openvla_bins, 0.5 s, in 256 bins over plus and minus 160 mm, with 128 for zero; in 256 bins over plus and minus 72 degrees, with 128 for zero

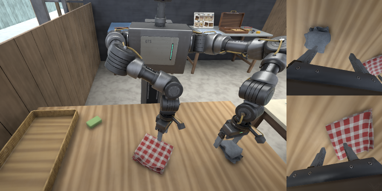R 101 204 743, -6 82 57, -56 45 -70, 58. L 391 223 674, -8 79 60, -96 10 -26, 102. Base. Camera 683, 3 -79 -61

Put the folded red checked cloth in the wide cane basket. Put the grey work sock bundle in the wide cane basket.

128 128 128 128 128 128 134 174 123 142 127 143 134 255 128 128 128
